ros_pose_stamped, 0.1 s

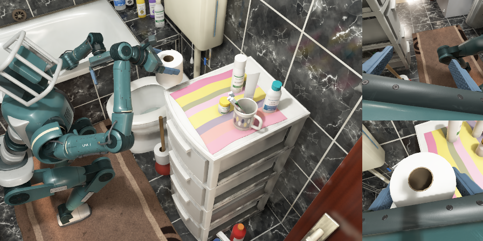R 547 -252 1035, 83 -6 -55, -6 -100 1, 101. L 366 77 762, -12 -86 -49, -93 27 -25, 110. Camera 147 -1082 1844, 29 55 -78, 88 -48 -1
right_pose: {position: {x: 0.5473, y: -0.2523, z: 1.0346}, orientation: {x: 0.879, y: -0.026, z: 0.475, w: 0.019}}
right_gripper: {position: 0.1009}
left_pose: {position: {x: 0.3663, y: 0.0770, z: 0.7622}, orientation: {x: 0.466, y: -0.728, z: 0.381, w: 0.328}}
left_gripper: {position: 0.1100}

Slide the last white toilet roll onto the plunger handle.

right_pose: {position: {x: 0.5480, y: -0.1970, z: 1.0316}, orientation: {x: 0.880, y: 0.005, z: 0.475, w: 0.003}}
right_gripper: {position: 0.1000}
left_pose: {position: {x: 0.3664, y: 0.0773, z: 0.7620}, orientation: {x: 0.466, y: -0.728, z: 0.381, w: 0.328}}
